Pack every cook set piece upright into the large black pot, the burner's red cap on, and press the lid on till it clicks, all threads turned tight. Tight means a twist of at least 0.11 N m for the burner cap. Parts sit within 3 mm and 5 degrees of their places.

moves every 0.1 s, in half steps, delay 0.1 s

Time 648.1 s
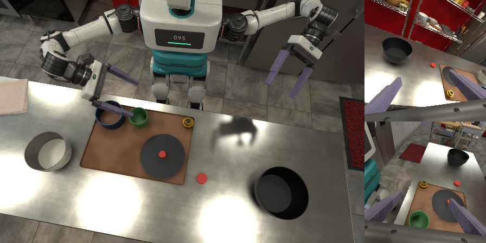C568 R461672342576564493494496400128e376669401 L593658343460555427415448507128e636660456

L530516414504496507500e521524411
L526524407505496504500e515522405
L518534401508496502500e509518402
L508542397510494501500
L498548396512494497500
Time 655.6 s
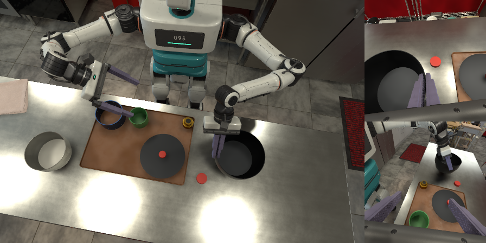C568 R461672342576564493494496400128e376669400 L536704299497582443400500506005e606660367

L435504562501512497500
L450502549499510498500
L467500531500506500500e487490494
L486500515
hold
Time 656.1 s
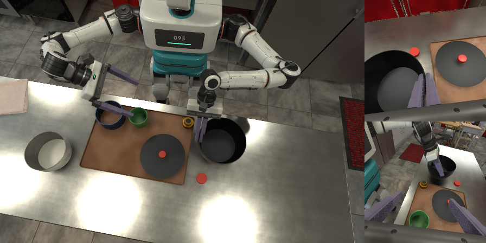C568 R461672342576564493494496400128e376670400 L522705313492582444401500513005e601659364

L500500500499502498500
L500500500
L500502500
L500514500
L500524500501500497500
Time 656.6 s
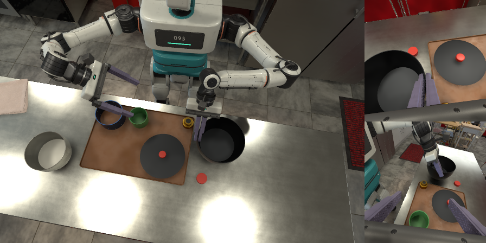C568 R461672342576564493494496400128e376670400 L522705313492582443401500514005e601660364

L502528499
L502526499
L501520502499500498500
L501514502
L500508500
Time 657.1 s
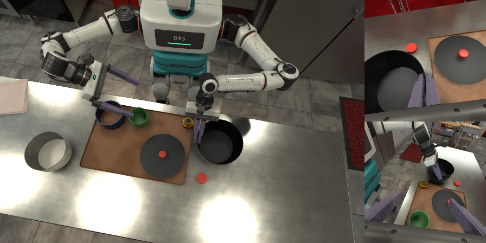C568 R461672342576564493494496400128e376670400 L522712313492582443401501514005e601663364

L500506500501500497500
hold
hold
L500500500
hold
hold
